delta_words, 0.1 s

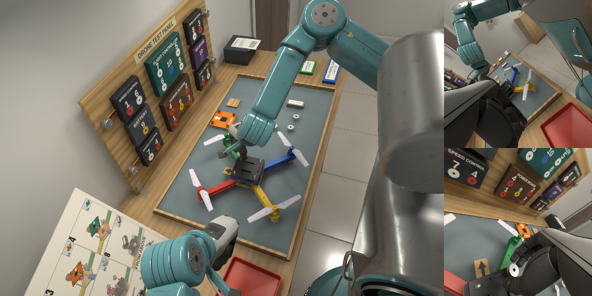R -23 675 566, 0 100 0, -28 0 96, 27, tips 15 25 124, 24 67 126, 7 68 126. L -56 595 238, 0 100 0, -40 0 -92, 0, tips 21 -44 80, 17 -47 124, 6 -43 74. Base. Camera 778, -8 75 66, 99 11 0

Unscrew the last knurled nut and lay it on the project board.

R down 3 cw 29 close 9t500504500i500494500m500494500 L right 0 tipaway 0t501500499i499499501m500500500
